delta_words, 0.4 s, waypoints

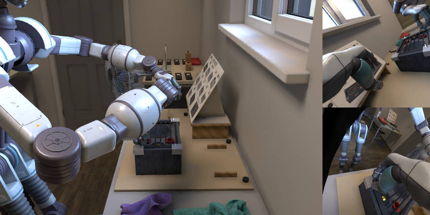R -99 572 1106, 0 100 0, -71 0 70, 15, tips 22 40 153, 34 74 155, 9 77 154. L 42 555 1541, 31 88 -35, -57 47 67, 58, tips 22 -18 153, 34 -97 155, 9 -97 155. Base. Camera 1588, -1 37 93, 100 3 0

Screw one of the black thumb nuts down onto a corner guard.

R down 8 cw 1 close 15t501512497i499496498m500493497 L left 1 down 1 tipaway 0 open 1t500500500i500500500 B500500500
